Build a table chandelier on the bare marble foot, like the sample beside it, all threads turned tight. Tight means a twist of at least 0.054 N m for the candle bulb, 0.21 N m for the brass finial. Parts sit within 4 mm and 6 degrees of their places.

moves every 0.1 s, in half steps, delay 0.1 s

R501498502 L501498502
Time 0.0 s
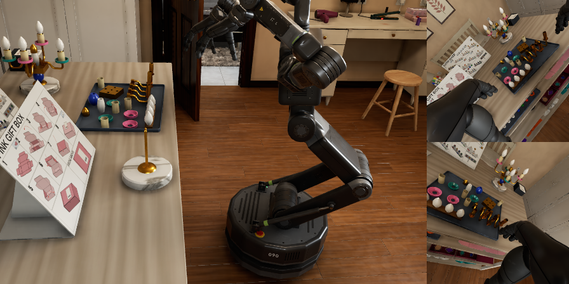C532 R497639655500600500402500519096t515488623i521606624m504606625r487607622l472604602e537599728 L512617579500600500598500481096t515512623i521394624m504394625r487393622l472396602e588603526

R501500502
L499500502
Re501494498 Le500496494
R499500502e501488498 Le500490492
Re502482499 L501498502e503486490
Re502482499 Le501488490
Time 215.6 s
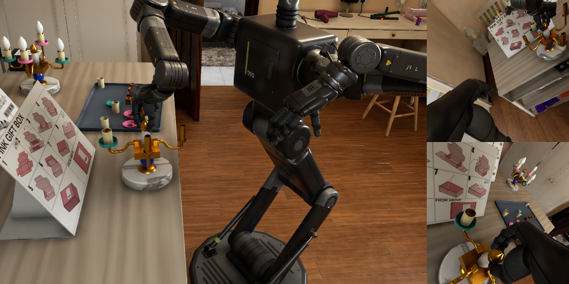C532 R459651514498600501432499573020t514528624i524562625m506564625r490543555l478542551e458577565 L555617452499600500597501522096t515512623i521394624m504394625r487393622l472396602e655584465

R499498502500500500500t502512497i499497499
hold
hold
hold
R499498504499496497500t501508498i499498499m500497499
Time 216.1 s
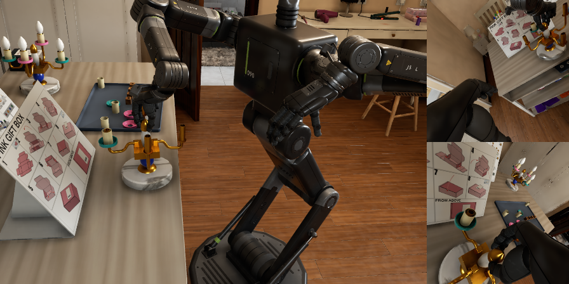C532 R459651514498600501432498573020t514528624i524562625m506564625r490543555l478542551e458577565 L556617452499600500597501522096t515512623i521394624m504394625r487393622l472396602e655584465

R500500506499492497500t500502500i500499500m500499500
R500498506499484497500t500499500i500501500m500501500
R500498506501470498500t499499500i500501500m500502500
R499500504501438498500t499499500i500502500m500503500
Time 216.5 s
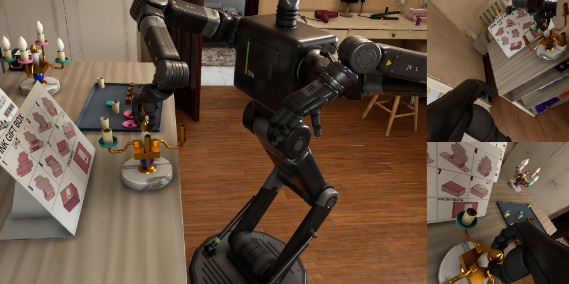C532 R459651514500600500426500567023t516526624i524563625m506564625r490543555l478542551e457576567 L556617452499600500597501523096t515512623i521394624m504394625r487393622l472396602e655584465

R499500502500408500500t499499500i500503500m500503500
R499500502500390500500t499497500i500503500m500503500e482478568
R499498502500386500500
R499498502500386500500t500499500i500504500m500502500r500498504l501498503e479490594
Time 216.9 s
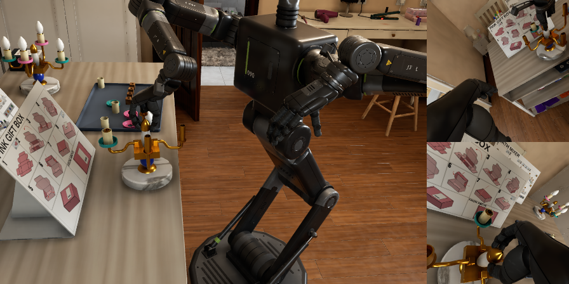C532 R459651515500600501401500512029t514524624i524566625m507568625r490543555l478542551e453573580 L556617452499600500597501522096t515512623i521394624m504394625r487393622l472396602e655584465

R499500502501386498500m500502500l500499503
R497500501501388498500r500498507l501498505e484508606
R497498501499390497500r500500504l500499503
R497498501498396499500r500500504l501498504e495512591
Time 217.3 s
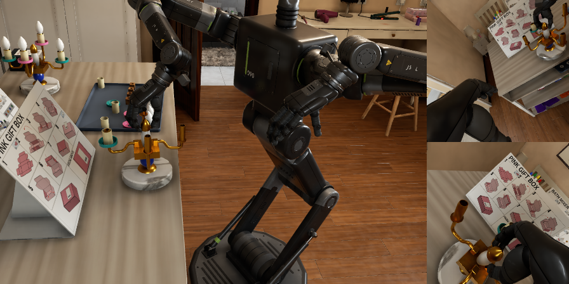C532 R459651515500600501421501439032t514523624i524570625m507570625r490541561l478540555e450574600 L556617452499600500597501522096t515512623i521394624m504394625r487393622l472396602e655584465

R497500501498404499500e503498566
R498500499499414497500r500500502l501499503
R496498499499424497500r500500502
R496498499498432499500
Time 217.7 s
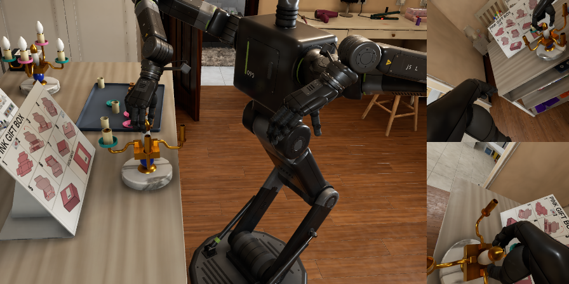C532 R460651515500600501474501404032t514523624i524570625m507570625r490541564l479538559e451574610 L556617452499600500597501523096t515512623i521394624m504394625r487393622l472396602e655584465

R496498499498436499500r500499501l500501501e487546521
R496498499498432499500r500499501e477586518
R497500503500426500500e476606509
R497500503500422500500e480604489
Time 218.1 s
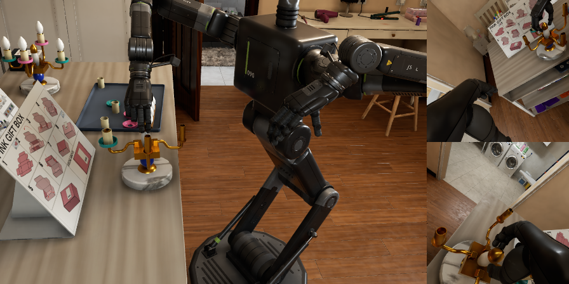C532 R460651514500600500519500402032t514523624i524570625m507570625r490540566l479539560e447588613 L556617452499600500597501523096t515512623i521394624m504394625r487393622l472396602e655584465

R497502501500410500500e485592461
R498500499500396500500
R500500500500386500500
R500498500500386500500e500516403
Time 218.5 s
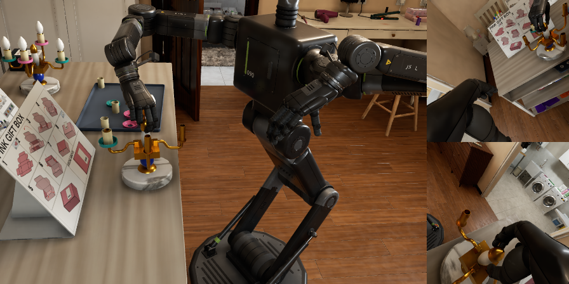C532 R459651515500600501574501433032t514523624i524570625m507570625r490540566l479539560e445602602 L555617452499600500597501523096t515512623i521394624m504394625r487393622l472396602e655584465

R500500500500386500500
R500500500500394500500e512490399
R499498502500428500500
hold
